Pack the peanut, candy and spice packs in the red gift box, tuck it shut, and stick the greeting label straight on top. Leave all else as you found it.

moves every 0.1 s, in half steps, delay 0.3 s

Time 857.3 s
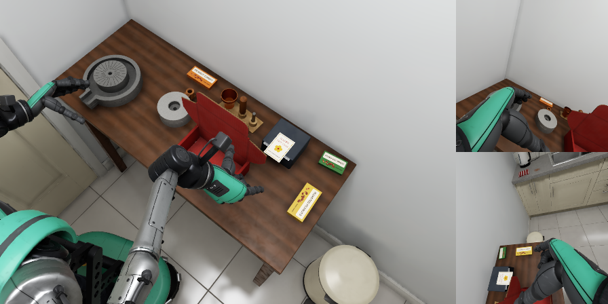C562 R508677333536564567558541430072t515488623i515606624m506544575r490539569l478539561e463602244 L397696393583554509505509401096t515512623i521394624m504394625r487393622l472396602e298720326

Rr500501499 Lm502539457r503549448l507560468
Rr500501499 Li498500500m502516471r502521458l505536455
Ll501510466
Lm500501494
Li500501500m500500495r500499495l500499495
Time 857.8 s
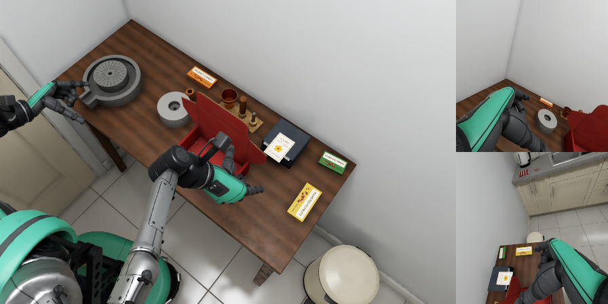C562 R508677333536564567558541430072t515488623i515606624m506544574r490540567l479539560e463602244 L397696393583555509505509401072t515512623i516396624m506455584r490460579l478460585e298720326

Rt500506502i500495502 L496500504500502503500t500494501i500506501r500499496l501499497
Rt500511502i500489502 L489498511500504506500t500489501i500509501
Rt500511501i500489501 L475498523500506511500t500488501i500513501
Rt500506501i500495501r500500499l500500499 L461496537500510517500t500487500i500513500
Rt500517501i500484501m500500497r500500497l500501498 L448496550500514523500t500495501i500506501
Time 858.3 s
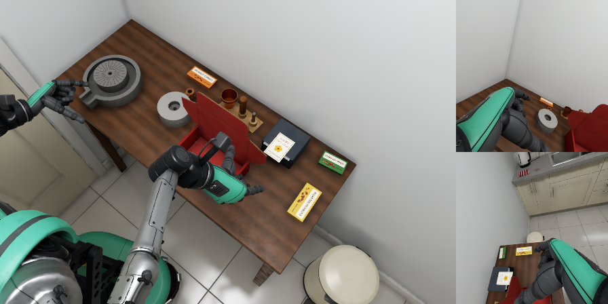C562 R508677333536564567558541430067t515491624i515602625m506544574r490540567l479539560e463602244 L397696394583556508504509400065t515508624i515399625m506456574r490460567l479461560e298720326

Rt500501499i500499499m501500500r500500499l500501500 L437494562499518527500t500481500i500518500m500500497r500500497l500500498
Rt500506500i500493500m500500499l500501500 L430494566498520531500t500499500i500501500m501500500r500500499l500500499
Rt501520498i501481498m500500498r500501498l500500498 L429492568499520533500t501488499i501511499m500500499r500500499l500500499
Rt500495499i500505499m500500501r500500501l500499501 L429492568500520531500t500503499i500495499m500500502r500500501l500500501
L430492566500520531500t499504500i499494500r500500501
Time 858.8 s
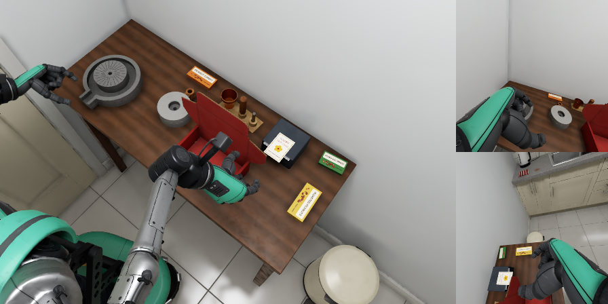C562 R508677333536564567558541430045t515506625i515588626m507544573r490540565l479540559e463602244 L384696405571570499491508401035t515488625i515421626m506456573r490460565l479461559e289713339

Rr500500502 L436494560499518530500t499507500i499492500m500500501
L446494553500514525500
L460496539500512520500
L472498526500508514500
L486498514
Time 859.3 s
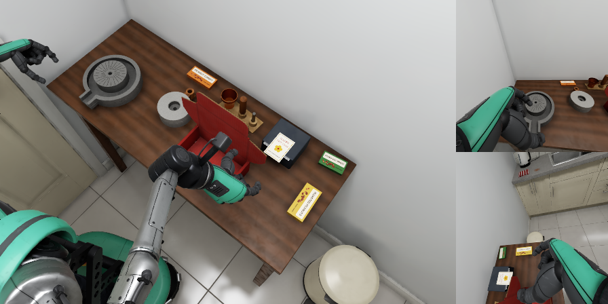C562 R508677333536564567558541430052t515501624i515592625m507544574r490540566l478539560e463602244 L365695422548587488472502404041t515492625i515414625m506456574r490460566l479461559e281699354

L494500506
L499500501501500501500
hold
L500498500500500500500
B503497495
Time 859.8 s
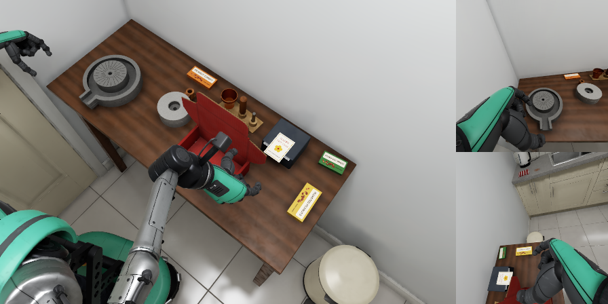C562 R508677333536564567558541430053t515500624i515593625m507544574r490540566l478539560e463602244 L360694427540590486467500405042t515492624i515414625m506456574r490460566l479461559e281694358

B510490482
B519480465
B526471449
B531464438
L511502500 B534460433
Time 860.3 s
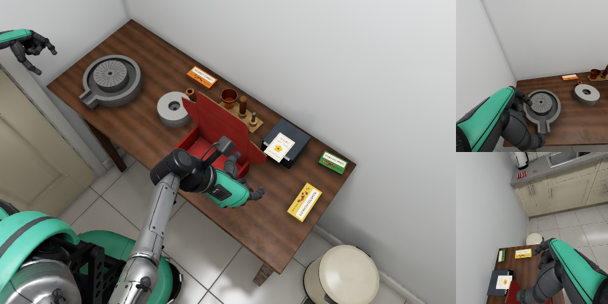C562 R511676329539564566556541428053t515500624i515593625m507544574r490540566l478539560e465602243 L367694428540590485464501407042t515492624i515414625m506456574r490460566l479461559e284694361

B535460433
B532464438
B526471449
B518480464
B509490482
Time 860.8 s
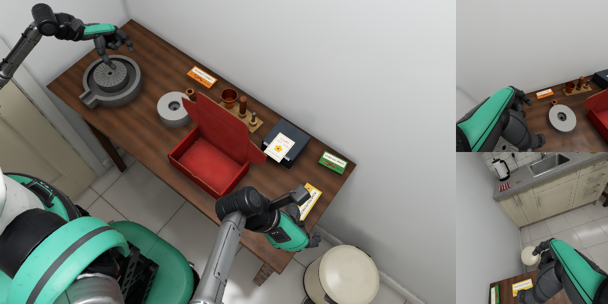C562 R544678303552565556538541417053t515500624i515593625m507544574r490540566l478539560e476602230 L425695432535591476444500417042t515492624i515414625m506456574r490460566l479461559e325694384

hold
hold
hold
hold
hold
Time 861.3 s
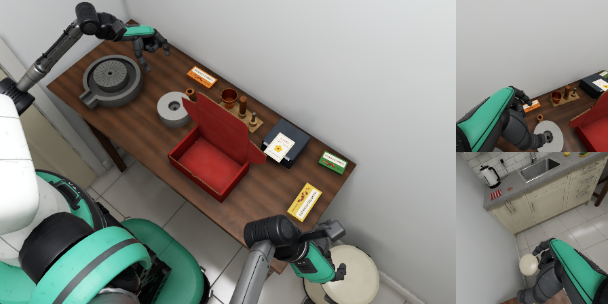C562 R553677291557564551531541414053t515500624i515593625m507544574r490540566l478539560e480602222 L446694429533591473437500422042t515492624i515414625m506456574r490460566l479461559e347694393

hold
hold
hold
hold
hold
